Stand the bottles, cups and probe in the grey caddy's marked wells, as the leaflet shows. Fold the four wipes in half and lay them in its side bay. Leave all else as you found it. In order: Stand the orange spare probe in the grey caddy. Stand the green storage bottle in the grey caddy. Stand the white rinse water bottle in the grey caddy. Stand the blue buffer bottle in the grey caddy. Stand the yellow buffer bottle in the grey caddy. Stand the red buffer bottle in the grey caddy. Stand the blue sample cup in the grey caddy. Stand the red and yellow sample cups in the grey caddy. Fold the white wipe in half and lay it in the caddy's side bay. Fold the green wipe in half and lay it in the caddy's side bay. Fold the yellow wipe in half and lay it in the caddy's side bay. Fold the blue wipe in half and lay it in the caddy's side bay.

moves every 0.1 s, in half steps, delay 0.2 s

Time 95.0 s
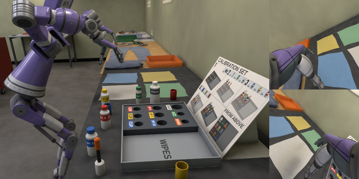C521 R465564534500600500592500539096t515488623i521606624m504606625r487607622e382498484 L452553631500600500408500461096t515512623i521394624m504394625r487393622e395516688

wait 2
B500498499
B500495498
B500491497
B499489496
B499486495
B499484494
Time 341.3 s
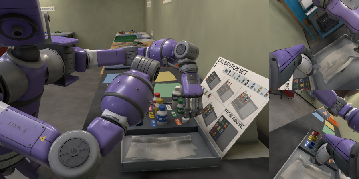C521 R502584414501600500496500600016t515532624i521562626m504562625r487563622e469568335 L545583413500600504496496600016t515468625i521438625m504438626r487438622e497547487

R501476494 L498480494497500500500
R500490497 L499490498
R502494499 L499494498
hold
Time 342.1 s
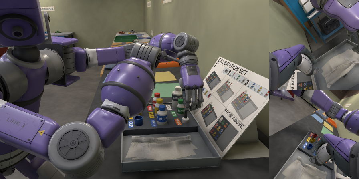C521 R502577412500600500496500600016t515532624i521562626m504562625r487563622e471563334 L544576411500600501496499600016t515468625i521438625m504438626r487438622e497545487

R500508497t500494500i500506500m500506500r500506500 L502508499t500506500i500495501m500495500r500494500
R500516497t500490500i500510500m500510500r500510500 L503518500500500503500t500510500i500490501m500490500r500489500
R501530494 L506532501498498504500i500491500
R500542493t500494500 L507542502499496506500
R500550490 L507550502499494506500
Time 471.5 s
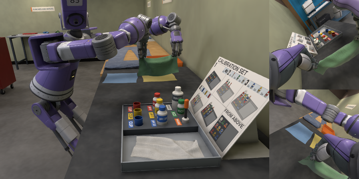C521 R508560551501600500497500600000t514538625i521551626m501552626r487547621e467534473 L558560553500600500496500600000t515456624i523450626m507449625r487453622e502535613

R477466469500498503500 L479468471
R477466469 L479466471
R479468471 L479468471
R480470473500498500500e483482477 L479468471
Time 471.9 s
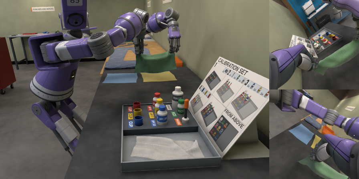C521 R503553545501600500496500600000t514538625i521551626m501552626r487547621e464531467 L554553547500600500496500600000t515456624i523450626m507449625r487453622e502532612

R483476480 L485478479
R491484487 L491486487
R495496494 L495496494
R498496497
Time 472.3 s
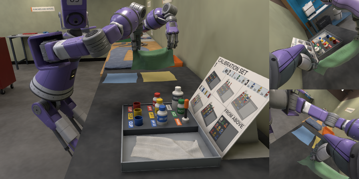C521 R499547539501600500495500600000t514538625i521551626m501553626r487547621e461528463 L549547542500600500496500600000t515456624i523450626m507449625r487453622e501528609

L499498498
R499498498 L499498498
hold
L500500500
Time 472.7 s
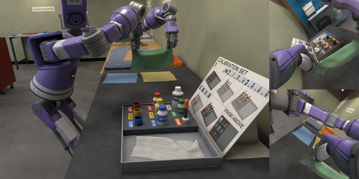C521 R498546538500600500495500600000t514538625i521551626m501553626r487547621e460528462 L549546541500600500496500600000t515456624i523450626m507449625r487453622e501528609

hold
hold
hold
hold
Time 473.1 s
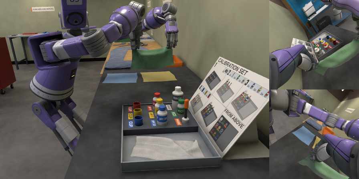C521 R498546538500600500495500600000t514538625i521551626m501553626r487547621e460528462 L549546541500600500496500600000t515456624i523450626m507449625r487453622e501528609

hold
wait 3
B501498500
B501495500
B502493500
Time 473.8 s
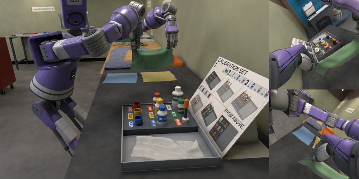C521 R498546538500600500495500600000t514538625i521551626m501553626r487547621e460528462 L549546541500600500496500600000t515456624i523450626m507449625r487453622e501528609

B503490500
R500500500 B504488500
B505485500
B506483500
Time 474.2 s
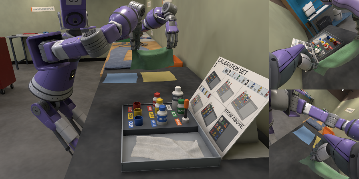C521 R498546535500600500495500600000t514538625i521551626m501553626r487547621e460528460 L549546537500600500496500600000t515456624i523450626m507449625r487453622e501528606

B506480500
B507478500
B508476499
B508474499
